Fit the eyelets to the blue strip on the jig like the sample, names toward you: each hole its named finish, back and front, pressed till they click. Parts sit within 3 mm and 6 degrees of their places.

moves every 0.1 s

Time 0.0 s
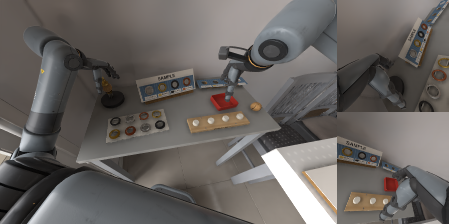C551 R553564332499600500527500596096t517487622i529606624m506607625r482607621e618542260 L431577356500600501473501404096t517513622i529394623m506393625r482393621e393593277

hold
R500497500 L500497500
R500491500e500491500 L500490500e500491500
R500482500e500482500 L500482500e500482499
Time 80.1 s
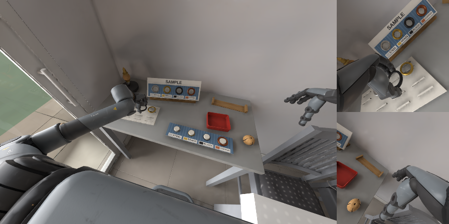C551 R628585321500600500530500596096t517487622i529606623m506607624r482607621e622526210 L462631366499600501473500404049t517487623i526422624m506422625r487459559e389584279

L549500476499508499500
L549500476499509500500
L549500477500509500500e518513515
L549500476500508499500
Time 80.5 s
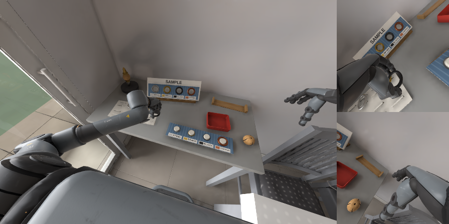C551 R628585321500600500530500596096t517487622i529606623m506607624r482607621e622525210 L483631356500600500461500408049t517487623i526422624m506422625r487459559e396591284

L549500476500508499500
L549500476500508500500
L549500476500508500500
L549500476499508499500
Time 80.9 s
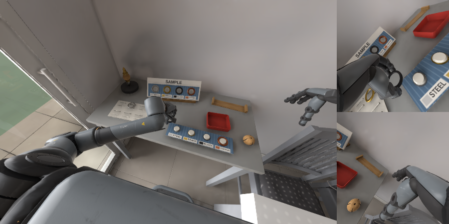C551 R628585321500600500530500596096t517487622i529606623m506607624r482607621e622525210 L505631345500600500450500413049t517487623i526422624m506422625r487459559e407598290

L549500476499508499500
L549501476500507500500e535510515
L549502476501504500500e538510514
L548503476
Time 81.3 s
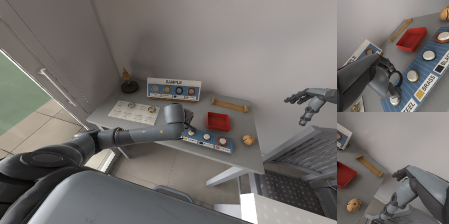C551 R628585321500600500530500596096t517487622i529606623m506607624r482607621e622525210 L526632334500600500444500417049t517487623i526422624m506422625r487459559e423603296

L549504476
L548504476
L545504478
L540504480
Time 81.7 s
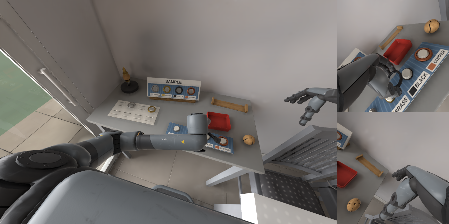C551 R628585321500600500530500596096t517487622i529606623m506607624r482607621e622525210 L546633324500600500444500417049t517487623i526422624m506422625r487459559e442608298

L529503486e527500502
L517502492
L507500496
hold
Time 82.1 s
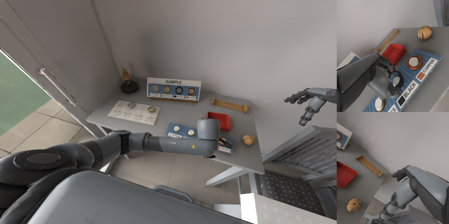C551 R628585321500600500530500596096t517487622i529606623m506607624r482607621e622525210 L553634321500600500444500417049t517487623i526422624m506422625r487459559e451607298

hold
L500500500
L500501500
L500503500
L499506501t501496500i500503500m500503499
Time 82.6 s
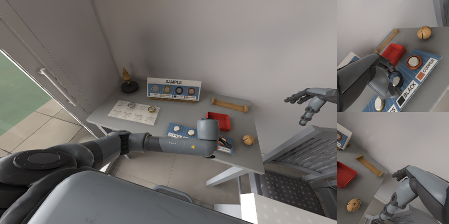C551 R628585321500600500530500596096t517487622i529606623m506607624r482607621e622525210 L553634321500600500444500417049t517487623i526422624m506422625r487459559e450608298

L499508501t500499500i500501500m500501500
L499508500t500501500i500499500m500499500
L500505500t500501500i500498500m500498500
L500502500t500501500i500498500m500498500
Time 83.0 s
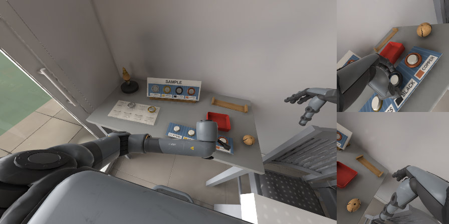C551 R628585321500600500530500596096t517487622i529606623m506607624r482607621e622525210 L553638321500600500444500417052t517489623i527420625m506421625r487459559e450608297

Lt500502500i500497500m500497500
Lt500503500i500497500m500496500
Lt500501500m500496500
Lm500497500
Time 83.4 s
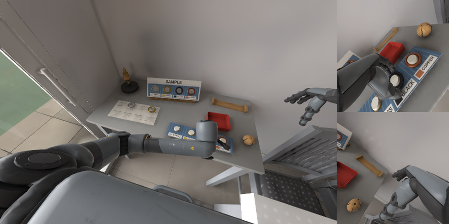C551 R628585321500600500530500596096t517487622i529606623m506607624r482607621e622525210 L553638321500600500444500417057t517491623i527418625m506418625r487459559e450608297

L500499500t500496500i500503500m500502500r500501508
L500494500t500490500i499509500m500509500
L500488500t500498500i500501500m500502500
L500490500t500487499i500505500m500505499r500499500
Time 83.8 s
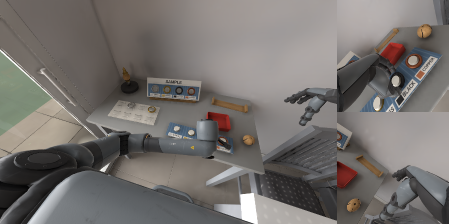C551 R628585321500600500530500596096t517487622i529606623m506607624r482607621e622525210 L553635321500600500444500417046t517485623i526423625m506423625r487460567e450608297

L500495500t500499500i500502500m500502500r500500501
L500499500t500497500i500505500m500505500r500501500
L500501500t500498500i500505500m500504500r500500501
L500503500t500489498i500506499m500505499r500500499
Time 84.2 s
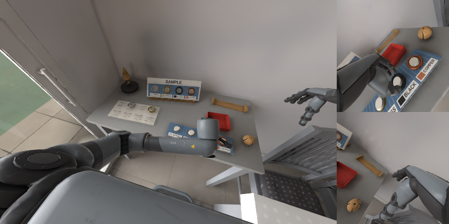C551 R628585321500600500530500596096t517487622i529606623m506607624r482607621e622525210 L553634321500600500444500417037t517480623i526427625m506427624r487460567e451608298

L500503500t502472492i499514497m500512496r500500497
Lt500501500i500501500m500500501r500501500
Li500496501r500500501
Lt499514504m500495502
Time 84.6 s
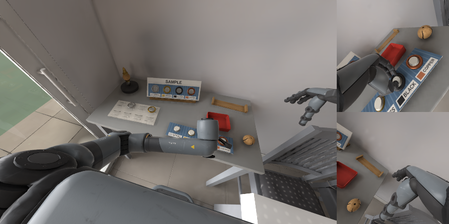C551 R628585321500600500530500596096t517487622i529606623m506607624r482607621e622525210 L553635321500600500444500417025t517472622i525431624m506430624r487460566e450608297

hold
L499500500
L498503498
L498506497
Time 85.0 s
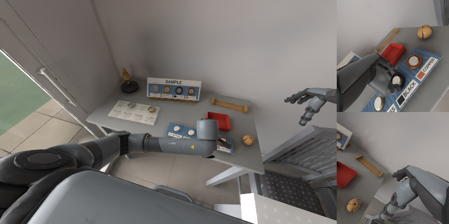C551 R628585321500600500530500596096t517487622i529606623m506607624r482607621e622525210 L553635321500600500444500417032t517478624i526429624m506429625r487460567e450608297

L499510498
L499515500
L499520500
L498524499m500499501
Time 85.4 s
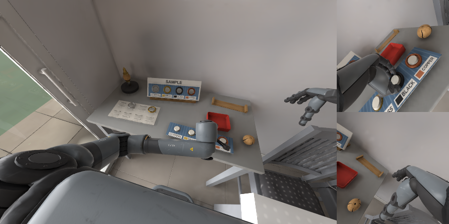C551 R628584321500600500530500596096t517487622i529606623m506607624r482607621e622526211 L554637322502600502444503417032t517479624i526430624m506430623r487460567e450609297

L498525499
Lm500498502
Li500498502
Lt501497500i500497502
L498523499496501504500t501495499i500498501m500499501
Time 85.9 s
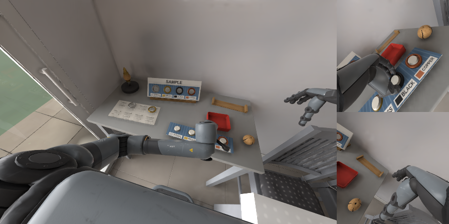C551 R628584321500600500530500596096t517487622i529606623m506607624r482607621e623526211 L554637322504600503444505417032t516479624i526430624m506430624r487460567e450609297

L498518499t501497500i500497501m500498501
L497511501t501500500i500497501m500497501
L491499505t500509500i501491501m500491501e494496505
L481489512t500515500i501485501m500485501e486493507
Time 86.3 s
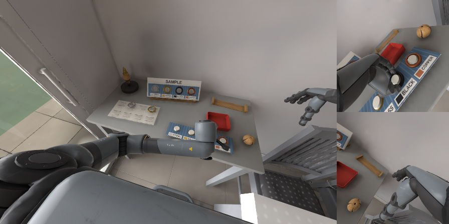C551 R628585321500600500530500596096t517487622i529606623m506607624r482607621e622525210 L551636321501600501443502418037t517480623i526427625m506426624r487460567e448608297

L468485521i501485500m500486500e474493506
L457488526t500507500i501493500m500493500e464492503
L453492528499498500500t500502500i500499500m500499500e460492499
L454494528500496500500i500502500e461491497
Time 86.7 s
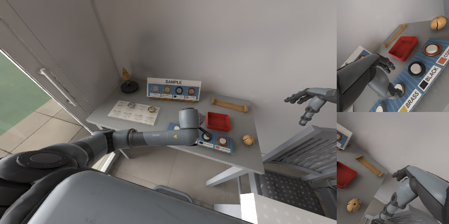C551 R628584321500600500530500596096t517487622i529606623m506607624r482607621e622525210 L535631332501600500444500417062t517492624i527414625m506414625r487460567e434605298

L455498529500493501500
L455499529500491501500
L454500529500489500500
L453500529500488500500
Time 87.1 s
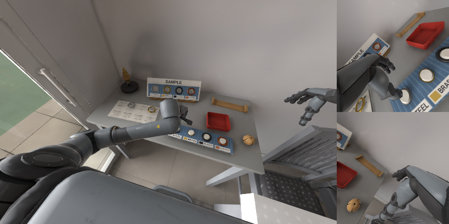C551 R628585321500600500530500596096t517487622i529606623m506607624r482607621e622525210 L515630344500600500455500411061t517492624i527415625m506415625r487460567e419602295

L453500529500488501500
L454501529500489501500
L454502529500489500500e477489492
L454503529500490500500e478488492
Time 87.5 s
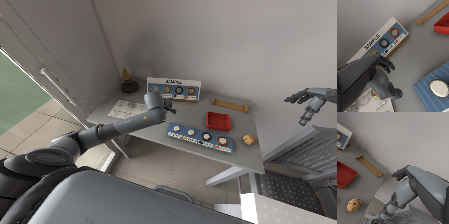C551 R628585321500600500530500596096t517487622i529606623m506607624r482607621e622525210 L494631357500600499471500404061t517492624i527415625m506415625r487460567e408598291

L454504529500493501500e479487492
L455505528
L458506526501500500500
L462506524
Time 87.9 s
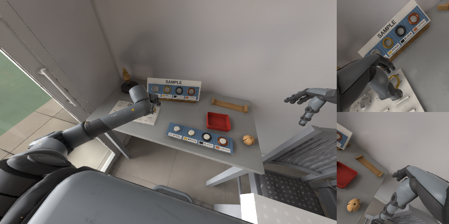C551 R628585321500600500530500596096t517487622i529606623m506607624r482607621e622525210 L475633369500600500477500403061t517492624i527415625m506415625r487460567e400593287

L472504517
L483502510
L493501505
hold
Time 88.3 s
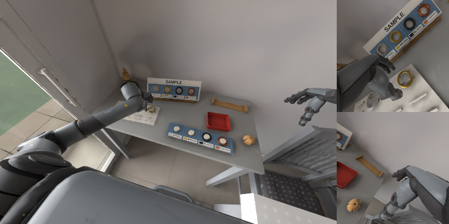C551 R628585321500600500530500596096t517487622i529606623m506607624r482607621e622525210 L467634375500600500476500403061t517492624i527415625m506415625r487460567e397590286

L500500500
hold
L501501499
L504502499
L507504498
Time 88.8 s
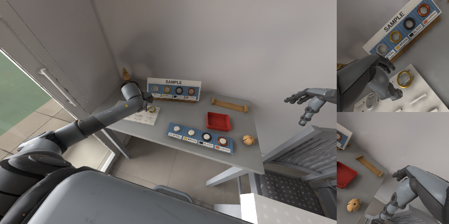C551 R628585321500600500530500596096t517487622i529606623m506607624r482607621e622525210 L467634375500600500476500403061t517492624i527415625m506415625r487460567e398591286

L511507498500501500500
L514509497500502500500
L510511498
L505512499
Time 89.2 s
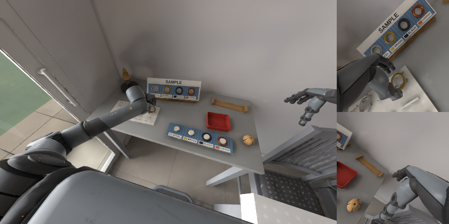C551 R628585321500600500530500596096t517487622i529606623m506607624r482607621e622525210 L472638374500600500475500403061t517492624i527415625m506415625r487460567e400593287

L501511499
L500508499t500497500i500502500m500503500
L500504500500499500500t500495500i500504500m500505500
L500501500500498500500t500495500i500505500m500505500
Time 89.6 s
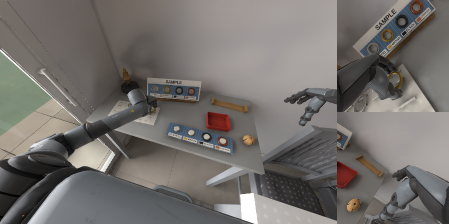C551 R628585321500600500530500596096t517487622i529606623m506607624r482607621e622525210 L472642374500600500475500403056t517490624i527417625m506417625r487460567e401595286

L500500500500497500500t500495500i500505500m500505500
L500500500500497500500t500496500i500505500m500505500
Lt500501500i500505500m500501500
Lt500499500i500501500m500501500
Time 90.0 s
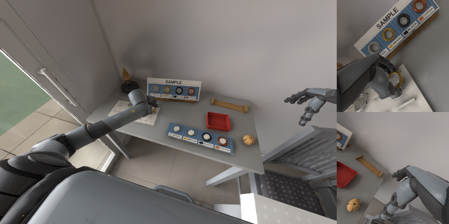C551 R628585321500600500530500596096t517487622i529606623m506607624r482607621e622525210 L472642374500600500479500402050t517488624i526422625m506421625r487460567e402596286

Lt500493499i500501499m500502499r500500498
Lm500503499r500500497
L500499500i500502500r500500497
L500494500i500503500m500504499r500500497
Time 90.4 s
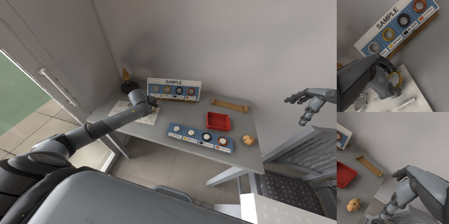C551 R628585321500600500530500596096t517487622i529606623m506607624r482607621e622525210 L472642374500600500479500402049t517486623i526421624m506421624r487460564e402596286

L501488499r500500497
L510482492r500500497
L520478484e502498506
L531481477t501494500r500499498
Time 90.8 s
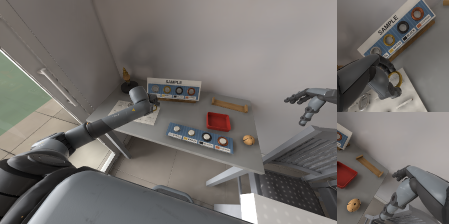C551 R628585321500600500530500596096t517487622i529606623m506607624r482607621e622525210 L477635370500600500479500402049t517486623i526422625m506421624r487460561e402595288

L538487471500501500500
L542493469500506500500
L542496468500511500500
L542497468499514500500
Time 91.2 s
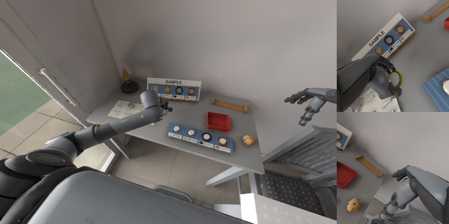C551 R628585321500600500530500596096t517487622i529606623m506607624r482607621e622525210 L494631357500600501471501404049t517486623i526422625m506421624r487459559e408599290

L542499468499516500500
L542501468500516500500e516504509
L542502468500515500500
L541503468500511499500
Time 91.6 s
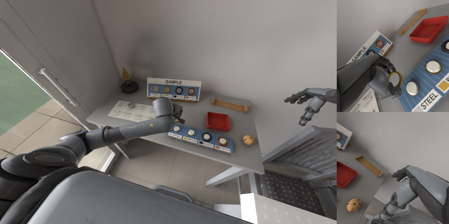C551 R628585321500600500530500596096t517487622i529606623m506607624r482607621e622525210 L513631343499600500449500414049t517486623i526422625m506421624r487459559e416601294

L540505469500508499500
L538506471
L534505474
L525504481
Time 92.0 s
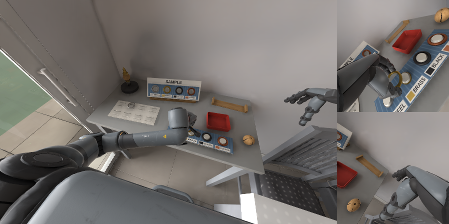C551 R628585321500600500530500596096t517487622i529606623m506607624r482607621e622525210 L529633330500600501443500418049t517486623i526422625m506421624r487459559e428607295

L515503489
L506501495e505499503
hold
hold
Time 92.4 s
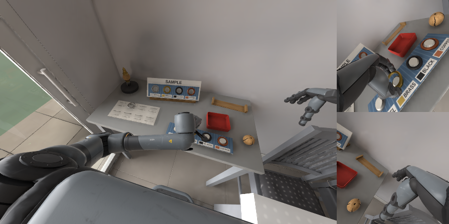C551 R628585321500600500530500596096t517487622i529606623m506607624r482607621e622525210 L533634327500600501444500417049t517486623i526422625m506421624r487459559e431607295

hold
hold
hold
L500504500
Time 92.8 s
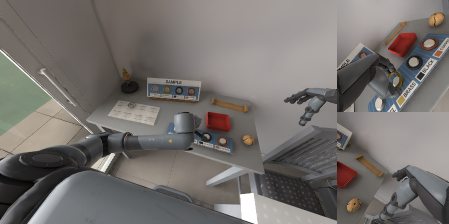C551 R628585321500600500530500596096t517487622i529606623m506607624r482607621e622525210 L533634327500600500444500417049t517486623i526422625m506421624r487459559e431607295

L500507501t500495500i500502500m500502500
L500508500t500498500i500501500m500501500
L500507500t500501500i500499500m500499500
L500505500t500501500i500499500m500499500
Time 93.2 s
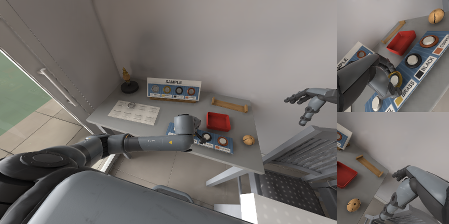C551 R628585321500600500530500596096t517487622i529606623m506607624r482607621e622525210 L533637327500600500444500417051t517488624i526421625m506420624r487459559e431608294

L500503500t500502500i500498500m500498500
Lt500503500i500497500m500497500
hold
Li500498500
hold
L500499500t500496500i500503500m500502500r500501507
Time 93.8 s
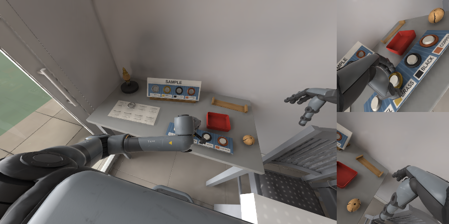C551 R628585321500600500530500596096t517487622i529606623m506607624r482607621e622525210 L533638327500600500444500417056t517490624i527418625m506418624r487459559e431608294

L499493501t500490500i499509500m500508500
L499488501t500498500i500501500m500501500
L500490501t501488499i500505500m500506499r500500501
L500495500t500499500i500502500m500502500r500500501
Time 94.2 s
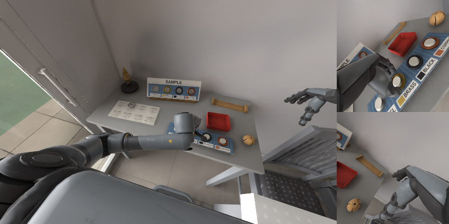C551 R628585321500600500530500596096t517487622i529606623m506607624r482607621e622525210 L533634328500600500444501417045t517484624i526423625m506422624r487460566e431607295

L500499499t500496500i500505500m500504500
L500502499t499498500i500504500m500504501
L500503500t500490498i500505499m500504499r500500499
L500502500t502473493i499513497m500512496r500500497
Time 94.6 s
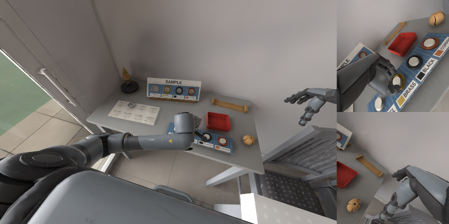C551 R628585321500600500530500596096t517487622i529606623m506607624r482607621e622525210 L533635328500600500444500417033t517477623i526429624m506428624r487460566e431607295

Lt500499500i500501500m500501500r500500501
Lt499509502i500496501r500500501
hold
hold
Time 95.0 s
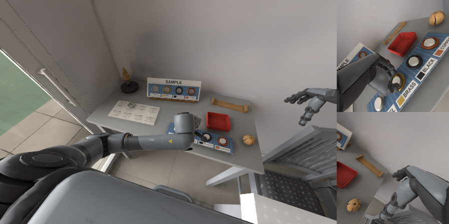C551 R628585321500600500530500596096t517487622i529606623m506607624r482607621e622525210 L533635328500600500444500417030t516476623i526429624m506429624r487460566e431607295

L499503499
L498506497
L498511498
L499515499
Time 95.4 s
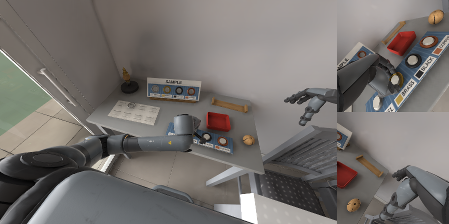C551 R628585321500600500530500596096t517487622i529606623m506607624r482607621e622525210 L533637327501600501443501418033t516478623i526429624m506429624r487460566e430608294

L499519499499500501500t501500500
L498523499t501499500m500499502
L498523499t501494500i500502500m500499502
Lt501492499i500503500m500500502r500500498
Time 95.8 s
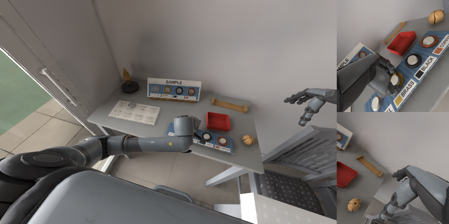C551 R628585321500600500530500596096t517487622i529606623m506607624r482607621e622526211 L533638329502600503444503418034t516479623i526429624m506430622r487460566e431608294

Lt501491499
Lt501490499i500504500m500501502r500500497
Li500504499
L498516499t501493499i500502499m500500502r500500499
L496508500t501499500i500498500m500497503r500500502
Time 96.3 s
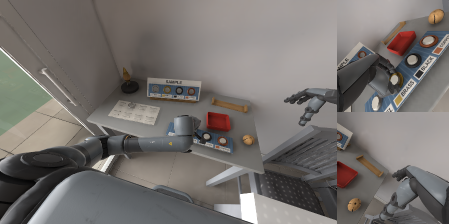C551 R628585321500600500530500596096t517487622i529606623m506607624r482607621e622526211 L533637328501600502443502418033t516478623i526428624m506429622r487460563e431608294

L488497505t501509500i501491500m500490503r500500503
L478487511t501515500i501487500m500485502r500500503
L465484519t500514500i501488500m500484501e470486502
L455489524t500507500i501495500m500494500e461482498
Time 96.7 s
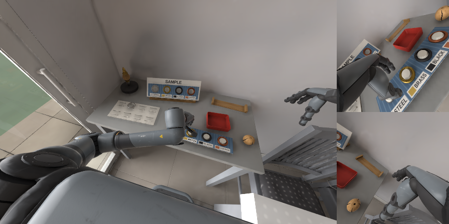C551 R628585321500600500530500596096t517487622i529606623m506607624r482607621e622525210 L521632333500600500443500418061t517491623i527415625m506413624r487460566e423605294

L451493527e458480493
L451495528500499500500m500502500
L452496528500495500500
L452498527500491500500
